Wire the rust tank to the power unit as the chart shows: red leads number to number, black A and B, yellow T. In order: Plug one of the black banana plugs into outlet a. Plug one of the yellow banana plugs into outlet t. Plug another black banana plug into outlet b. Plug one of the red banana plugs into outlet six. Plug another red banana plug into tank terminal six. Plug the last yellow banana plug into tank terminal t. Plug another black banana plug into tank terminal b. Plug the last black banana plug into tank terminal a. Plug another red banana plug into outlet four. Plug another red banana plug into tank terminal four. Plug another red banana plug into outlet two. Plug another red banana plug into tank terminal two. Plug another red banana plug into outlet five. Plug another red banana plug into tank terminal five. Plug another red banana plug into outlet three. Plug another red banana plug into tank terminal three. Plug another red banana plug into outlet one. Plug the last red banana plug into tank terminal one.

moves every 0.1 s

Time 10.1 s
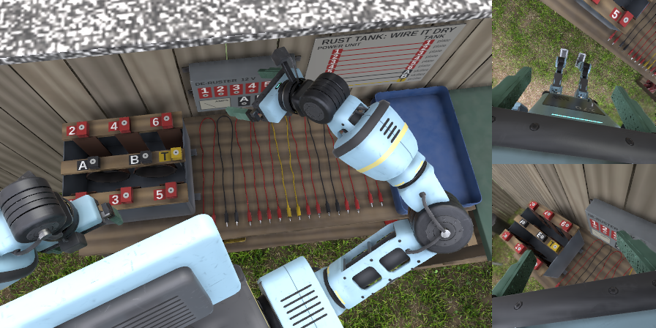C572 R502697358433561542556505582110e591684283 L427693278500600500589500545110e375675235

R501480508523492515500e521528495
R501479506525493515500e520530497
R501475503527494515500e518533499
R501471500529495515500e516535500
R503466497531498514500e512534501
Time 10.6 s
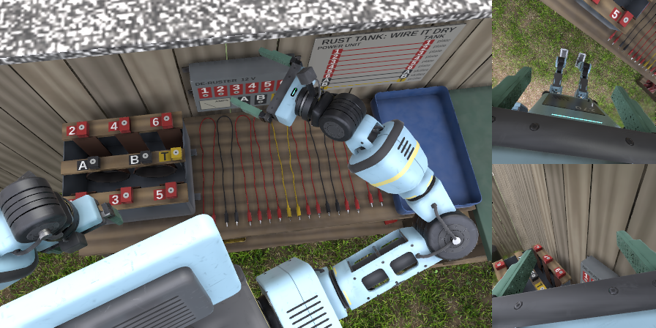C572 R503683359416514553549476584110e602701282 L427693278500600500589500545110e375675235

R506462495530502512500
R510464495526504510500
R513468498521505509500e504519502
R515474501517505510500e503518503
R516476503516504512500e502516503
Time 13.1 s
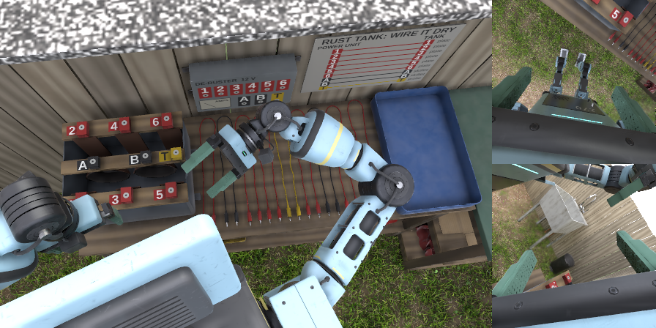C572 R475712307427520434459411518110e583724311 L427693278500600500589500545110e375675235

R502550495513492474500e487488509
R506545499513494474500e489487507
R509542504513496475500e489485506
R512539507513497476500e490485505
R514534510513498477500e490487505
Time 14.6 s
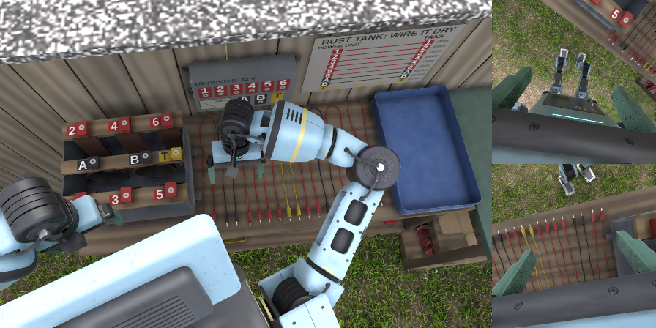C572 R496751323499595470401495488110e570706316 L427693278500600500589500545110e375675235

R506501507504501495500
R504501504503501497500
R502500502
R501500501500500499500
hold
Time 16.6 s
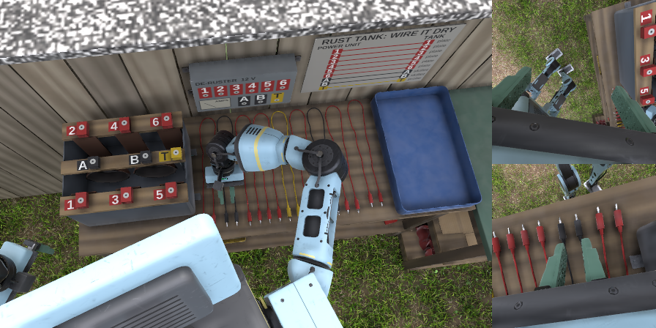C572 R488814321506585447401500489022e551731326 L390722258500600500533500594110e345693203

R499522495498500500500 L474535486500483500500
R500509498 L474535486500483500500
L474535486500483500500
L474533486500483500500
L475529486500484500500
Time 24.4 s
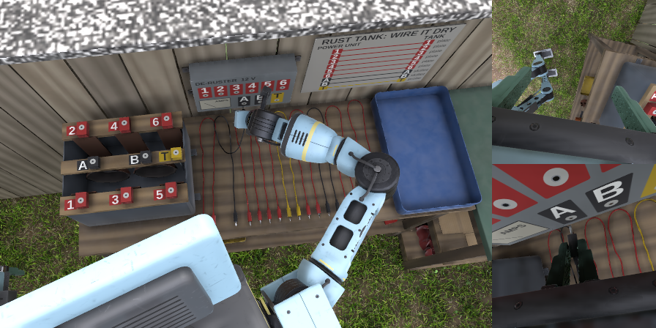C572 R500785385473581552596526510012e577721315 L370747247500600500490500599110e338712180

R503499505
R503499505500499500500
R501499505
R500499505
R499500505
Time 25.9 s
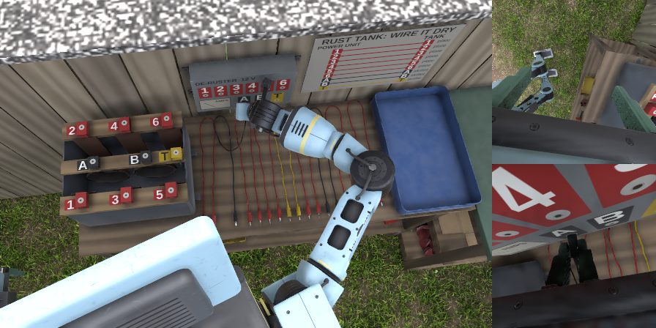C572 R501785390472582551596526511012e575721316 L370747247500600500490500599110e338712180

hold
hold
hold
hold
R500500500502501501500
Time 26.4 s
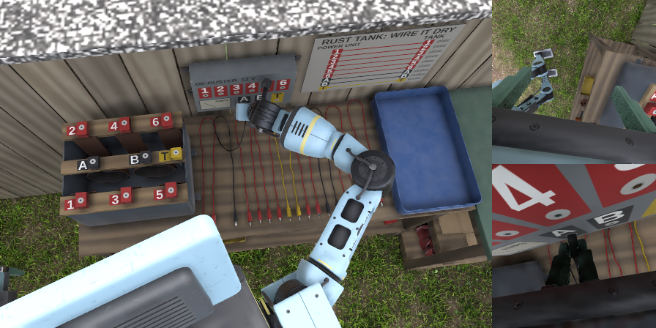C572 R501785390472581551596526511012e575721316 L370747247500600500490500599110e338712180

R500500499
R500500498
hold
hold
R500500500
hold
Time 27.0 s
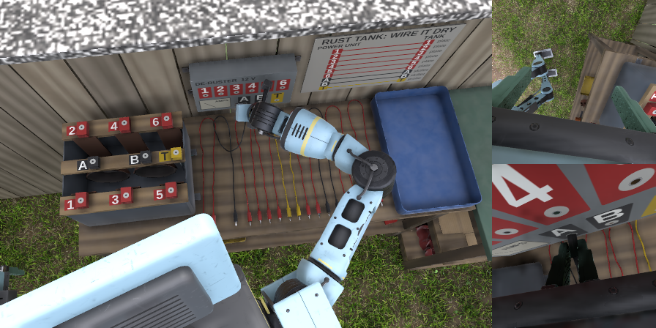C572 R501785390472580553596526511012e576721316 L370747248500600500490500599110e338712180

hold
hold
R500500499500500500510
hold
hold
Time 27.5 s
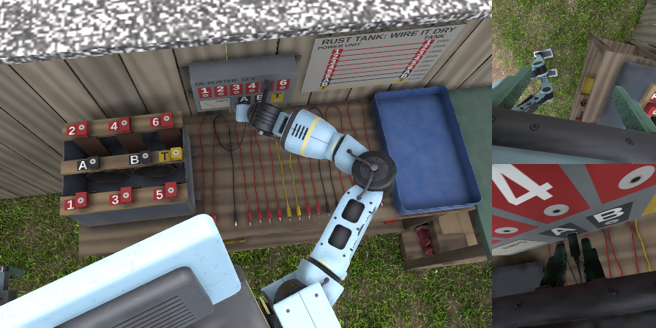C572 R501785390472580553596526511022e576721316 L370747247500600500490500599110e338712180

hold
R501498499
R503495495
R504490490499501500500
R506485485497503500500
R507481482494507500500
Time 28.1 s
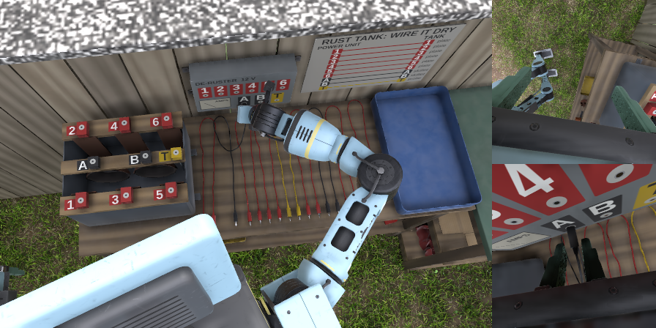C572 R502781386473581552596526509022e579720314 L370747248500600500490500599110e338712180

R508482482489515499500
R507484483486522499500
R507488483485525498500
R510492482485527497500e488488505
R511496481486529497500e488489505
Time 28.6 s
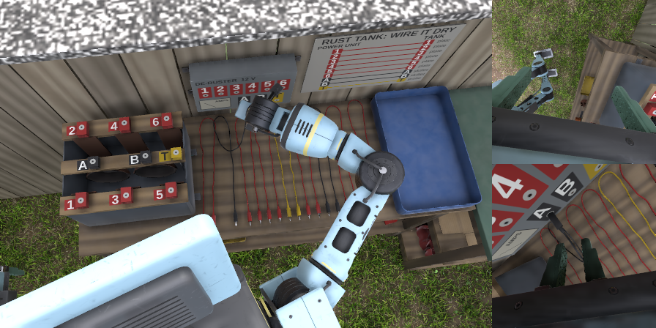C572 R507773376493592537591521464022e577715315 L370747248500600500490500599110e338711180

R512499481488530497500e489490504
R513503479490529496500
R513503479491529496500
R513506478492530496500
R514510477493531496500
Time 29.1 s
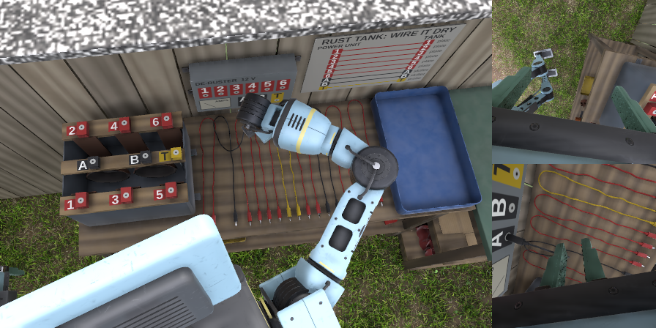C572 R514774366513597519562507422022e573713316 L370747247500600500490500599110e338711180

R515512477494531496500
R516513477495531495500
R516515477496531495500e503504500
R515517477496531496500e504504499
R514518477496531496500e506505498
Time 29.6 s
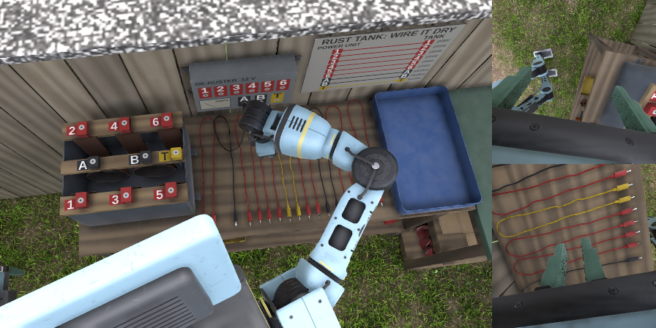C572 R522781354526597498508496400022e574715316 L370747248500600500490500599110e338711180

R515520477496531495500
R515520477496531495500
R514522478496531495500
R514524478495530495500
R513525479495530495500
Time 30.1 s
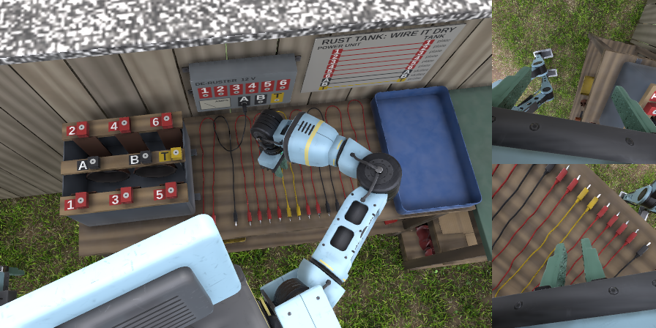C572 R531794340525593472445490417022e579721314 L370747248500600501490500599110e338712180

R512526479494530494500
R511526480493530493500e505508497
R509527482492530493500e502511499
R508527483492529492500e502517499
R507527484491527491500
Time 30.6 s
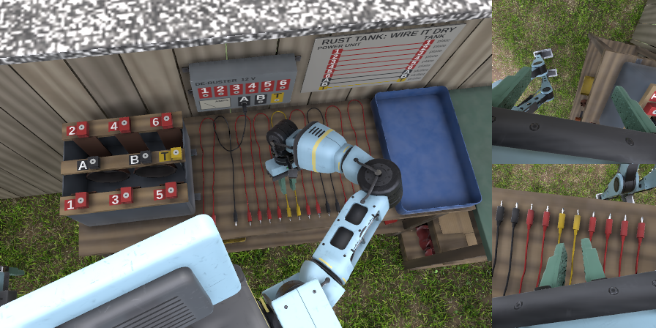C572 R537809329514585449408492462022e582728312 L370747248500600500490500599110e338711180

R505524488491523491500
R503518492493517493500
R501511495495511496500
hold
R500501499
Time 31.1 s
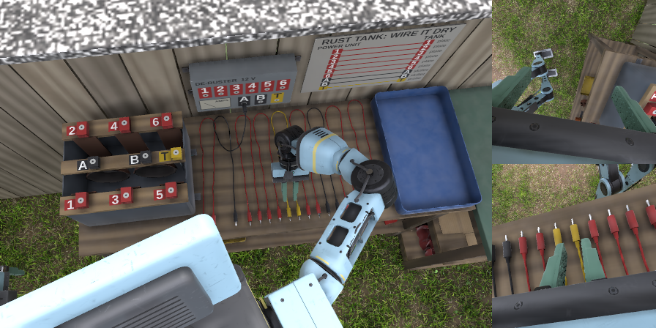C572 R538817325506577436401499489022e580732313 L370747248500600500490500599110e338712180

R500500500500500500500
hold
hold
R500507492500499500500
R501515485500498500500
R501519483
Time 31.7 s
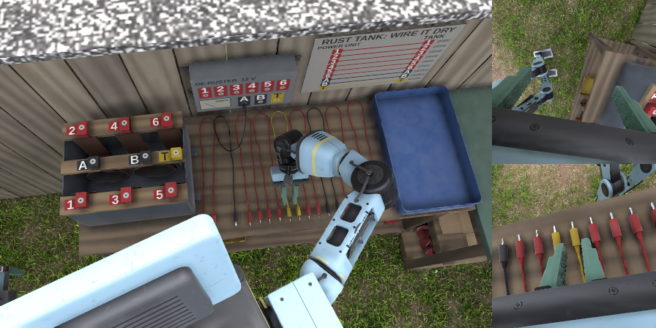C572 R538820322507577436401500488022e580734313 L370747248500600500490500599110e338712180

R501519487500499500500e503511497
R501516491
R500511496
R499505499
hold
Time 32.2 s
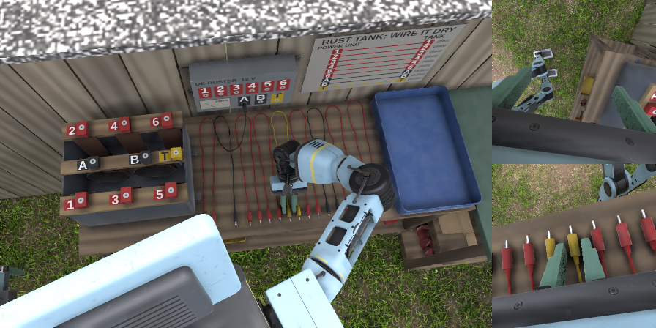C572 R538828318508577436401499487022e580737313 L370747248500600500490500599110e338712180

hold
hold
R500500500500500499478
hold
hold
hold
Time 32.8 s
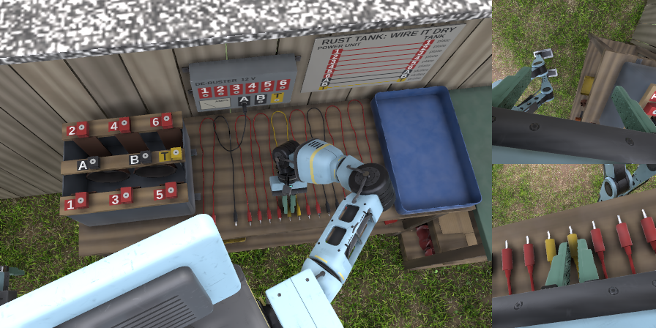C572 R538828317509576436401500487012e580737313 L370747248500600500490500599110e338712180

R500497500
R500492500
R500485501501498501500
R500478501503494502500
R500474502505487504500
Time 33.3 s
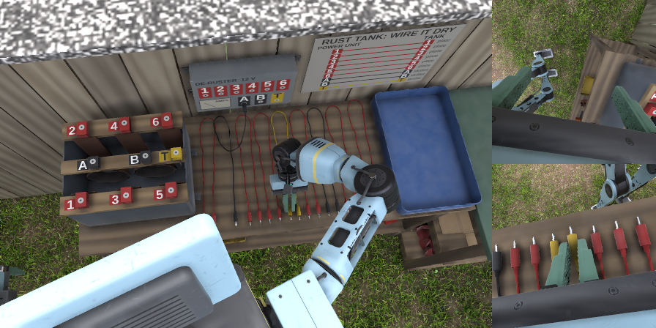C572 R538821318510578438401499483012e583735311 L370747248500600500490500599110e338712180

R500474503508480506500
R499475506509475506500
R499477509509472505500
R498478512507470505500
R497479514506470504500e498489502
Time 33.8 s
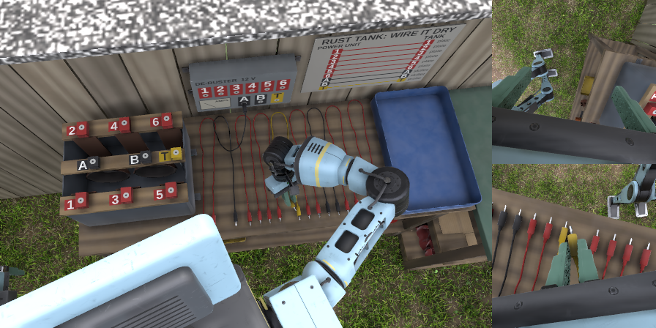C572 R538809321524587458417495444012e586730309 L370747247500600500490500599110e338712180

R497480515505470503500e495489504
R497480517504469502500
R497482518503469501500
R496482520502469501500
R496483521501469501500
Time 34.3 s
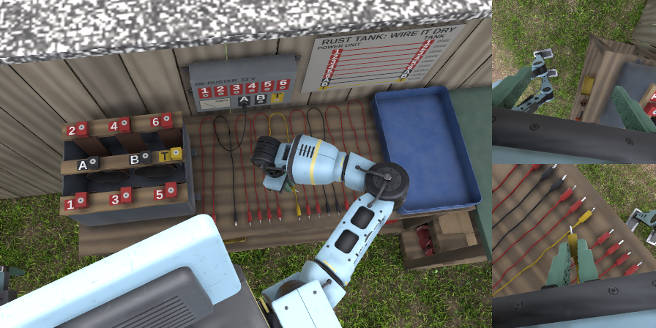C572 R536798330537591483463498407012e584725311 L370747248500600500490500599110e338712180

R496484523501469501500
R496485524501469501500e498492501
R495486524501469501500e499492500
R495487524501469501500e500494499
R496488525501469500500
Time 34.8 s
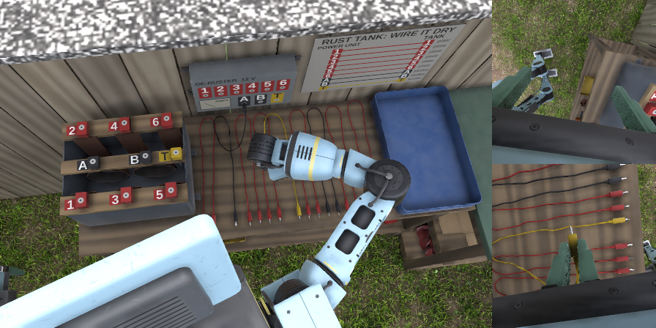C572 R533789344538592511527500404012e583722311 L370747248500600500490500599110e338711180

R496489526501469500500
R496491526502469500500
R496492527503468500500
R496493527503469499500
R495494527504469499500
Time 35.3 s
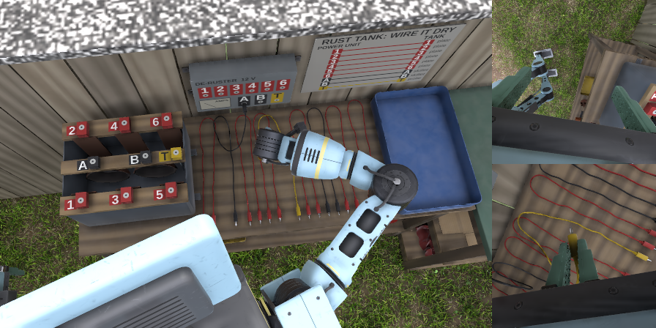C572 R531784357527591532572502431012e586722308 L370747248500600500490500599110e338711180

R495496527506469499500
R496498527508470499500
R497500526509470498500e510502491
R497502526510471497500
R496504525511474497500
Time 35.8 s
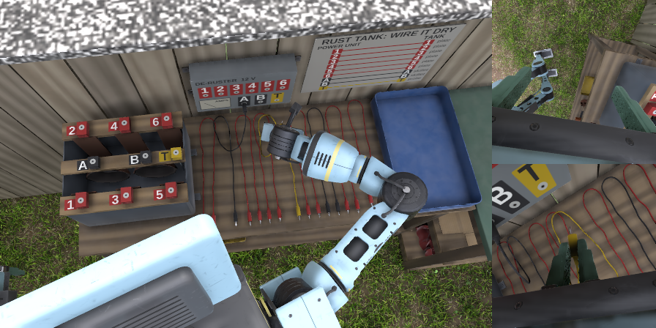C572 R529783374504583555599504488012e592723303 L370747247500600500490500599110e338712180

R495506524510479497500
R495507524507486498500
R494507520503493499500
R495505515
R497502508501500500500
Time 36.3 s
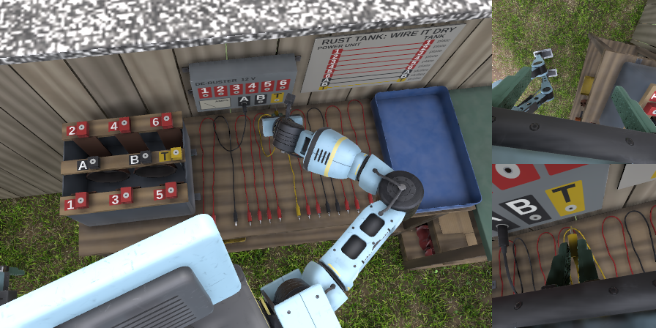C572 R526786385493577563599500511012e590725305 L370747248500600500490500599110e338712180

R499501503
hold
hold
hold
R500499500
R501498501
